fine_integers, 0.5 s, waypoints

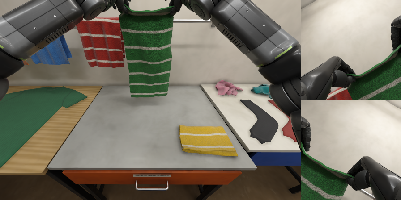R 725 -88 712, 83 20 -52, 52 5 85, 0, tips 16 36 125, 22 50 126, 4 48 126, -13 47 122, -28 88 110. L 726 101 711, 83 -21 -52, -52 6 -85, 0, tips 17 -40 125, 22 -52 126, 3 -47 126, -13 -47 122, -28 -49 109. Base. Head 0 30. Camera 147 0 682, 80 0 -60, 0 -100 0
72522,-8847,71189,15044,17688,10577,0,1614,3602,12481,2175,5018,12564,385,4788,12577,-1255,4693,12170,-2813,8789,10969,72637,10091,71126,-14935,17787,-10602,0,1667,-3957,12527,2189,-5246,12628,316,-4722,12573,-1262,-4670,12169,-2757,-4886,10941,0,0,0,11,5200

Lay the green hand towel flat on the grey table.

73650,-8951,65721,15358,17875,10334,58,2101,7695,10228,1786,2551,11312,524,3585,11873,-1261,4748,12167,-2787,8796,10990,73745,10307,65714,-15292,17937,-10409,0,2094,-8218,10081,1868,-2861,11420,541,-3577,11897,-1261,-4744,12167,-2748,-4929,10940,5,1,0,11,5200
